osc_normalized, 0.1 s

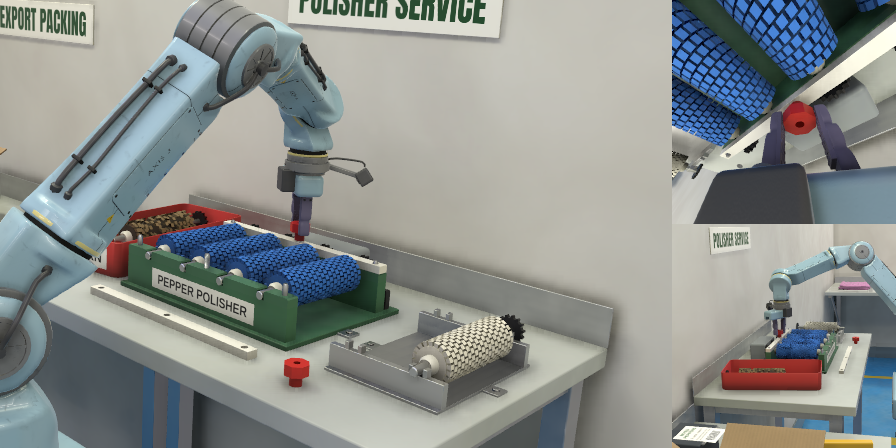R 615 59 100, 0 0 -100, 52 86 0, 30. Camera -361 -811 404, 75 62 -22, 65 -76 7

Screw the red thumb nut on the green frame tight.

[-0.012, 0.009, 0.000, 0.000, -0.001, -0.291, 0.99]
